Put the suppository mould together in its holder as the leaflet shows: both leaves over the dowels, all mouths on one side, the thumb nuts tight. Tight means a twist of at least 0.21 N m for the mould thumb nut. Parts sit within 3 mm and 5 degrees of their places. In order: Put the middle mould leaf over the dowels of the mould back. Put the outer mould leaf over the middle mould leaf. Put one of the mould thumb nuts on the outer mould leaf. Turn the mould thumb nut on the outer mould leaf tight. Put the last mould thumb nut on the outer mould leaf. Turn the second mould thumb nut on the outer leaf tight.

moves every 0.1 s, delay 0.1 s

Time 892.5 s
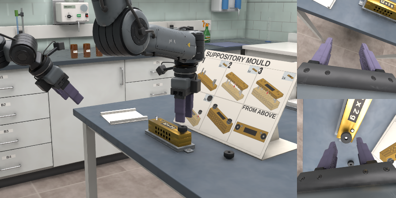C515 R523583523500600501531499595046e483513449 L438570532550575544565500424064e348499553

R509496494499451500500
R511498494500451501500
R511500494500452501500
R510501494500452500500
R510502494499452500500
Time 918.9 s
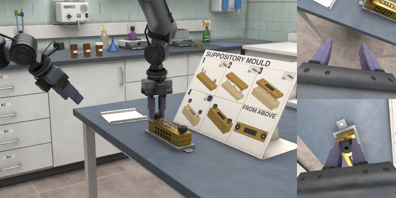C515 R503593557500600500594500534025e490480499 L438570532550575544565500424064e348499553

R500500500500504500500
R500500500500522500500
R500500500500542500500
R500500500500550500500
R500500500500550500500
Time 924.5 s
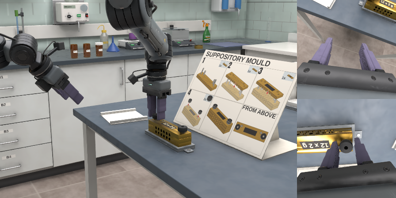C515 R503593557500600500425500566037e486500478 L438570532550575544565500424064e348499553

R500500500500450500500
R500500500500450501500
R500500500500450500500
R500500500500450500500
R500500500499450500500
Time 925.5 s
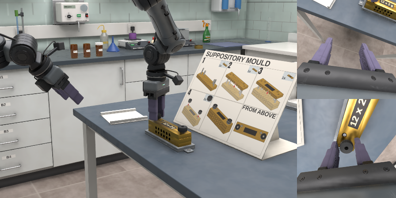C515 R503593557500600500468501405037e494487490 L438570532550575544565500424064e348499553

R500500499500450500500
R500500500500450500500
R500500500499449500500
R499500501500449500500
R500500501500450500500
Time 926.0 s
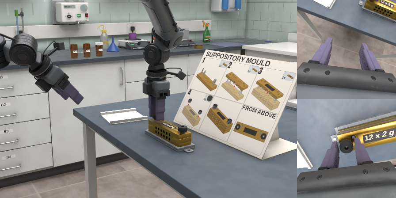C515 R502593557500600500553500415037e493483494 L438570532550575544565500424064e348499553

R501500499500450500500
R499499501500449500500
R500500499500449500500
R500500500500449500500
R500500500500453500500
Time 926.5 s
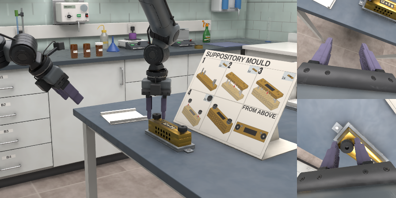C515 R503593556500600500600500497037e490481497 L438570532550575544565500424064e348499553

R499500501500472500500
R500500499500491500500
hold
hold
R499500501500500500479
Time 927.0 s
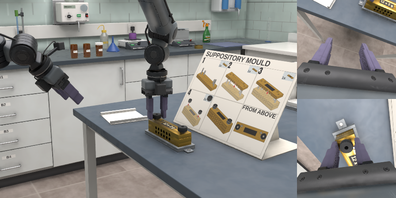C515 R503593556500600500595500532037e490480498 L438570532550575544565500424064e348499553

hold
R500500500
hold
hold
hold
R500500499500504500500
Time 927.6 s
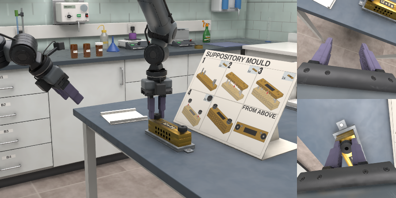C515 R502593557500600500595500532025e489480498 L438570532550575544565500424064e348499553

R500500499500522500500
R500501499500541500500
R500501499500550500500
R500501499500553500500
R499501499500554501500
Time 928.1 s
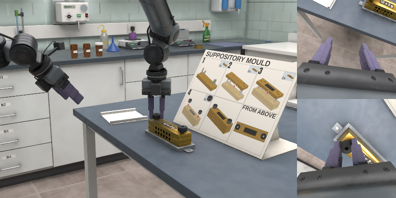C515 R503593557500600500596500471025e491481497 L438570532550575544565500424064e348499553

R499500499500554501500
R499500499500554501500
R498500499500553501500
R498500500500553501500e503505495
R498500500500554501500
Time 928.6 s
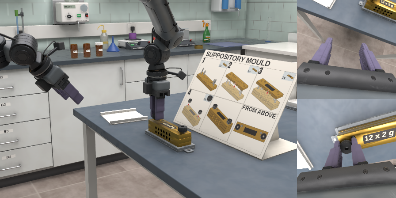C515 R503593556501600500524500403025e494484493 L438570532550575544565500424064e348499553

R498500501500554501500
R498500501501553500500
R498500501501553500500
R499500502501554501500
R499500502501554500500
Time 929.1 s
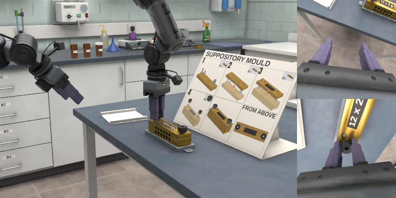C515 R503593556500600499437500422025e494488489 L438570532550575544565500424064e348500553

R499500502501553500500
R499500502501553500500
R500500503501553500500
R500500503501553500500
R500500503501553500500
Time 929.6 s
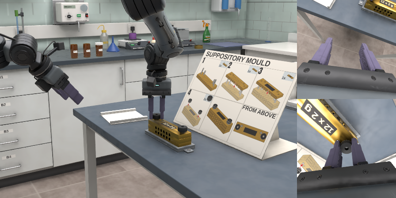C515 R502593556500600499401500514025e492495482 L438570532550575543565500424064e348500553

R501500503501554499500
R501500502501554499500
R501500502501553499500
R502500502500553499500
R502500501500553499500
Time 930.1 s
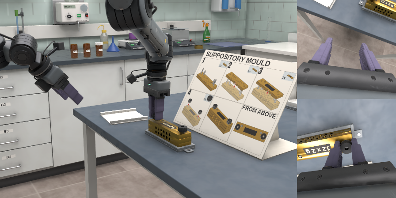C515 R502594556499600500470500595025e481503477 L438570532550575544565500424064e348500553

R502500501500552499500
R502500500500543499500
R502500500500532500500
R501500500499526500500
R501500500499525500500
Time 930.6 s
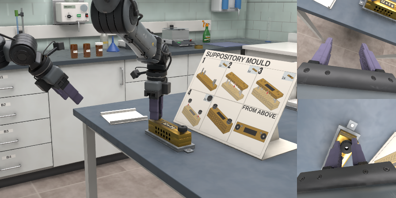C515 R502594557500600500549500587025e475504478 L438570532550575544565500424064e348500553

R501500499499526500500e497498503
R501500499499526500500
R501500499499526500500
R501500499499525500500
R501500499499517500500
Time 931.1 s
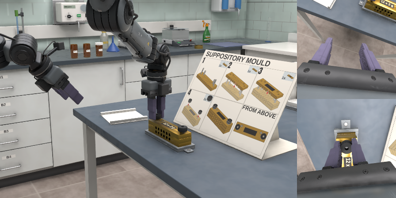C515 R502594557500600500584500555025e472502480 L438570532550575544565500424064e348499553

hold
hold
R500500499500502500527
hold
hold
hold
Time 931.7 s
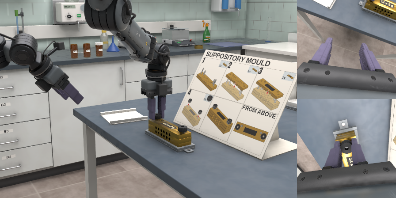C515 R502594557500600500589500546025e472502480 L438570532550575544565500424064e348499553

hold
R500500500
R500498501
R500488501501500499500
R500476500503500499500
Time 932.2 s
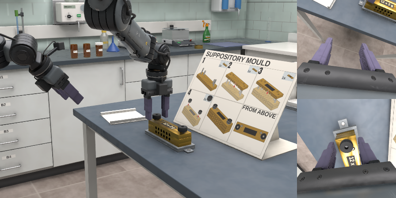C515 R503591557501600501589499545052e471503479 L438570532550575544565500424064e348499553

R499473498507500498500
R499475498512499495500
R498477495515499494500
R497477493516500495500
R497477491516500495500e479512461
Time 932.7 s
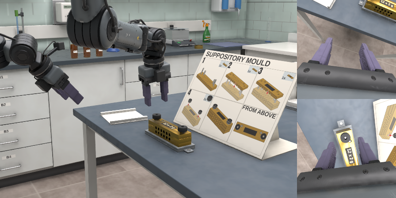C515 R502577555508597523588482543052e462512461 L438570532550575543565500424064e348499553

R496478490516500494500
R496478488516500495500
R496478489516500495500e471503467
R497478489516500495500e477501465
R497479488515500495500e481499466
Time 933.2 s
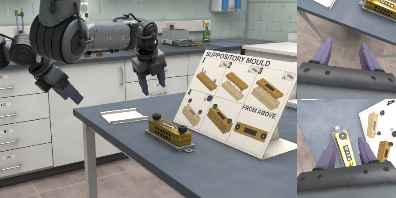C515 R500564549517584551586461534052e448515441 L438570532550575543565500424064e348499553

R498486492510499497500e488499478
Re496500492
R500499501501500500500
hold
hold
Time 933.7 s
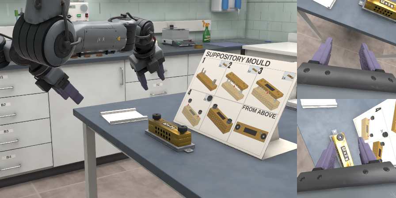C515 R499561547519579558584456531052e445515435 L438570532550575544565500424064e348499553

hold
hold
hold
hold
hold
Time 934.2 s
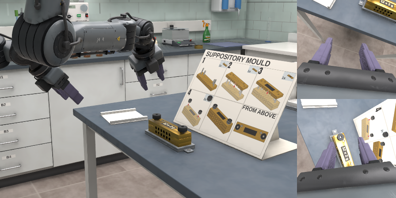C515 R499561547519579558584456531052e445515435 L438570532550575544565500424064e348499553

hold
hold
hold
hold
hold
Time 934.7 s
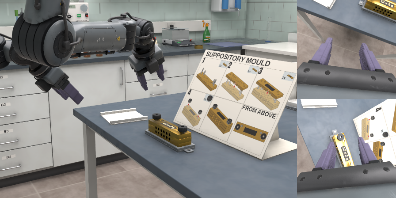C515 R499561547519579558584456531052e445515435 L438570532550575544565500424064e348499553

done
